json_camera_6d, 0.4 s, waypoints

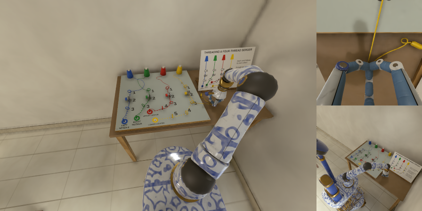R 403 -13 836, 0 62 78, 38 -72 57, 0, tips 0 -5 134, 6 4 135, -7 4 133. Base. Head -6 51. Camera 1427, 0 -62 -78
{"arm": {"position": [0.403, -0.013, 0.836], "rotation": [-0.924, -0.302, 0.236, 0.383, -0.723, 0.575], "gripper": 0.000, "thumb": [0.000, -0.005, 0.134], "index": [0.006, 0.004, 0.135], "middle": [-0.007, 0.004, 0.133]}, "base": [0.000, 0.000, 0.000], "head": [-0.113, 0.897]}

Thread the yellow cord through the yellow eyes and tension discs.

{"arm": {"position": [0.403, -0.005, 0.830], "rotation": [-0.924, -0.302, 0.236, 0.383, -0.722, 0.576], "gripper": 0.000, "thumb": [0.000, 0.000, 0.130], "index": [-0.002, -0.001, 0.129], "middle": [-0.003, 0.001, 0.129]}, "base": [0.000, 0.000, 0.000], "head": [-0.111, 0.897]}
